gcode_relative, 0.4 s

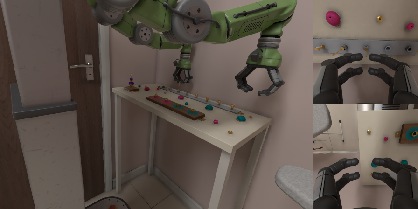R 456 -339 135, 0 0 -100, 0 100 0, 28, tips 18 -22 131, 18 22 130, -18 22 130, -18 -22 130. L 631 134 64, 0 0 -100, 1 100 0, 12, tips 18 14 131, 18 -14 131, -18 -14 130, -18 14 130. Base. Camera -159 -523 257, 63 70 -32, 76 -65 7

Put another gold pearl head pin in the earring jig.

T1 G91 G1 X0.0 Y0.0 Z0.0 A0.0 B0.0 C0.0 S27.9
T2 G91 G1 X-0.3 Y0.0 Z-11.4 A0.0 B0.0 C0.0 S0.0
T2 M100 (thumb) 0.0 -7.3 0.1
T2 M100 (index) 0.0 7.3 0.1
T2 M100 (middle) 0.0 7.4 0.0
T2 M100 (ring) 0.0 -7.4 0.0
